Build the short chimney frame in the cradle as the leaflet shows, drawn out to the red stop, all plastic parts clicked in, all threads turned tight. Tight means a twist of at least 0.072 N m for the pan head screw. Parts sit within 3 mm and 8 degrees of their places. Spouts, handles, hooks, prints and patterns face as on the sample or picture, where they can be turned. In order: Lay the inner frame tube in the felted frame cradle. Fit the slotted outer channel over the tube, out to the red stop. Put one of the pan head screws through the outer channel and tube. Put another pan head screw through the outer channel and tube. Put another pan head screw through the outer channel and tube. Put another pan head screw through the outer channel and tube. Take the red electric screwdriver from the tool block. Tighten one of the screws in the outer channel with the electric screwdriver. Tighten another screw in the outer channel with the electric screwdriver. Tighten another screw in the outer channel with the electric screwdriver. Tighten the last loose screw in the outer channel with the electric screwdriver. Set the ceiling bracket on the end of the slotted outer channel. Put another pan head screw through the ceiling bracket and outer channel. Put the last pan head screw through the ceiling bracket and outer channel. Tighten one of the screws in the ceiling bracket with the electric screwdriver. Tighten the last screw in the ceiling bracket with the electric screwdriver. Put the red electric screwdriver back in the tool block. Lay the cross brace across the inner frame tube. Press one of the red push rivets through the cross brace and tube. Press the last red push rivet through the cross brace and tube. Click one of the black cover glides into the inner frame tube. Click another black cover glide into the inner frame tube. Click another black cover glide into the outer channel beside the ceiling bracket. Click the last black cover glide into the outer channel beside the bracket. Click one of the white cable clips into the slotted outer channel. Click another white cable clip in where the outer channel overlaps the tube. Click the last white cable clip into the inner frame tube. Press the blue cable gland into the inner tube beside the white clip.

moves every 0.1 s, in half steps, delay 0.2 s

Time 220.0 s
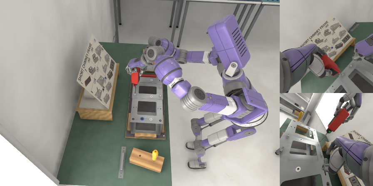C551 R509746489482597482445475420007t517531607i518562608m507544574r490540566e584750537 L499712456499600500595501468036t515478624i524428625m506428625r490458556e565683388

L500510500
L500506500
hold
hold
hold
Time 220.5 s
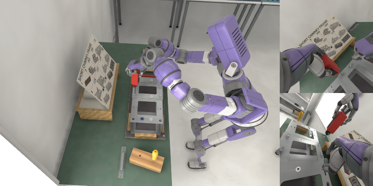C551 R509746489482597482445475420007t517531607i518562608m507544574r490540566e584750537 L499715456499600500595501468036t515478624i524428625m506428625r490458556e565685388

L500500500
L500506500
L500510500i497522493m500520493r500499499
L500512498
L500516498
L500518500
hold
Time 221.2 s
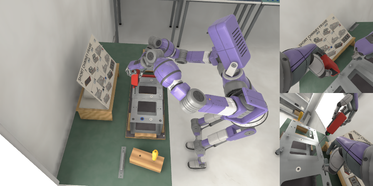C551 R510746489482597482445475420007t517531607i518562608m507544574r490540566e584750537 L499716456499600501595501468036t515478624i523428625m506428625r490457555e564686387

L498520500
hold
hold
L500520500
L500520500498502498500
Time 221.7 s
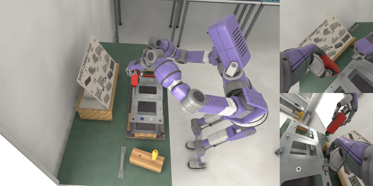C551 R510746489482597482445475420007t517531607i518562608m507544574r490540566e584750537 L499716456499600501595502468035t515478624i523428625m506428625r490457555e564686387

hold
L498520498
hold
L498520500
hold
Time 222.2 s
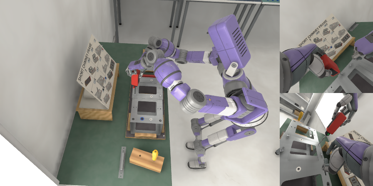C551 R510746489482597482445475420007t517531607i518562608m507544574r490540566e584750537 L499716456498600501594502467035t515478624i523428625m506428625r490457555e564686387

L500522500
hold
hold
L498520500
hold
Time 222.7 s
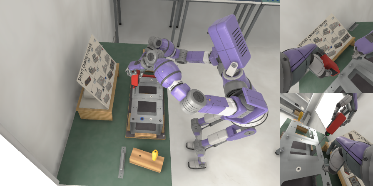C551 R510745489482597482445475420007t517531607i518562608m507544574r490540566e584750537 L499716456498600501594502467035t515478624i523428625m506428625r490457555e564686387

hold
L500522500
hold
hold
hold
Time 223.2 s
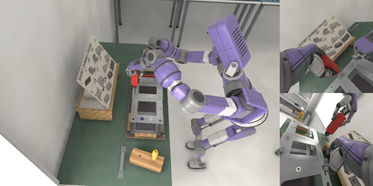C551 R510745489482597482445475420007t517531607i518562608m507544574r490540566e584750537 L499717456498600501594502467035t515478624i523428625m506428625r490457555e564686387

hold
L498522500500502498500
hold
hold
hold
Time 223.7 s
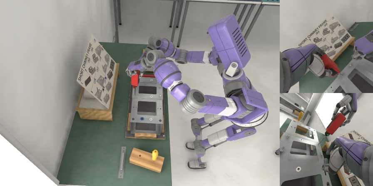C551 R510745489482597482445475420007t517531607i518562608m507544574r490540566e584750537 L499717456498600501594502466035t517479624i523428625m506428625r490457555e564686386

hold
L498500500500500500500t498459483m500517494
Lt495459483m500515495
hold
Lt492459483
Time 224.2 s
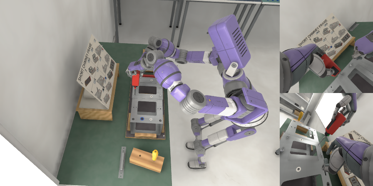C551 R510746489482597482445475420007t517531607i518562608m507544574r490540566e584750537 L498717455499600501595502468035t524479624i522428625m506432624r490457555e564686386

hold
Lt493459483
L500502500500500500500
L500500500500494500500
L498500502500490500500
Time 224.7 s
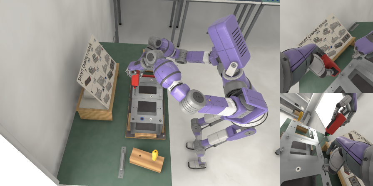C551 R510746489482597482445475420007t517531607i518562608m507544574r490540566e584750537 L499717456498600501595502468035t520479624i522428625m506430625r490457555e564686387

L498500502500486500500t493459483m500517494
L500498500500484500500
L500498500500482500500
L500496500500482502500
L500494500500482500500
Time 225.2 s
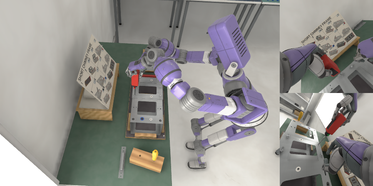C551 R509746489482597482445475420007t517531607i518562608m507544574r490540566e584750537 L498717456499600500598501481036t515479624i523428625m507428626r490457555e564685390

L500488500502484500500t501460484i499521494m499520492
L502476500500490500500
L508464501
L528464499500510500500t506461484m498522491
L548482499500522500500t511462485m498523491e512488461
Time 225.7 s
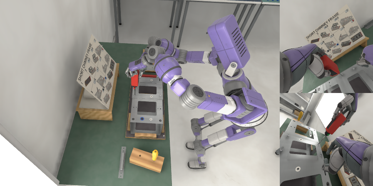C551 R509746489482597482445475420007t517531607i518562608m507544574r490540566e584750537 L498714456498600500600502495035t507477623i525429625m507426626r490457555e565682393

L566490497500530498500e515490446
L580494498500536498500t513461485e514496442
L588494497500538498500e516502440
L588494495500538498500e517504446
L584496493500538496500e515508450
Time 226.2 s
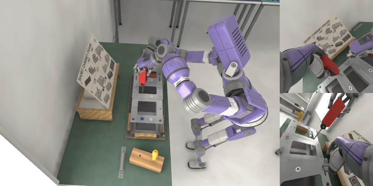C551 R509746489482597482445475420007t517531607i518562608m507544574r490540566e584750537 L515710456498600501596502471035t509478624i525430625m507427625r490457555e569680379

L576498492500538496500t509459484i496520494e514508456
L568502493498536498500
L560506494498534498500
L544512496500526498500t508459483
L526512495500516498500
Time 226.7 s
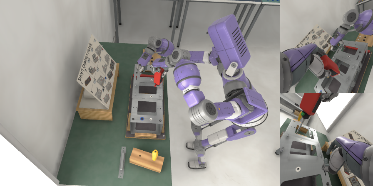C551 R509746489482597482445475420007t517531607i518562608m507544574r490540566e584750537 L536710454499600500580500440036t513479624i523429625m507428625r490457555e572683367

L510508497
hold
L500498502
Lm499520492
hold
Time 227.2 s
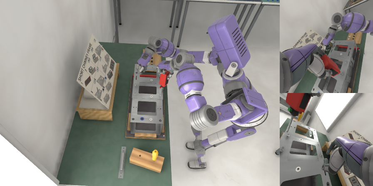C551 R509746489482597482445475420007t517531607i518562608m507544574r490540566e584750537 L541712453500600499573500432036t516479624i523428625m507428625r490457555e573685365

hold
hold
L498504500502500502500
L496512502
L496512502502500502500
L496508502
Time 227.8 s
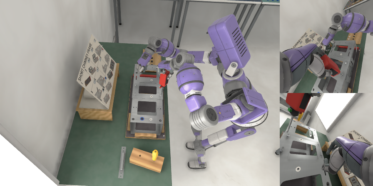C551 R509746489482597482445475420007t517531607i518562608m507544574r490540566e584750537 L540713453499600500573501432036t516479624i523428625m507428625r490457555e572686365

L498504500
hold
hold
L500500500
L500504500
L500510500
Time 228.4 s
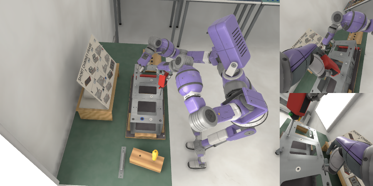C551 R509746489482597482445475420007t517531607i518562608m507544574r490540566e584750537 L540715453499600501573502432036t516479624i523428625m507428625r490457555e572687365

L500512500
L500516500
L500516498
L500518498
hold
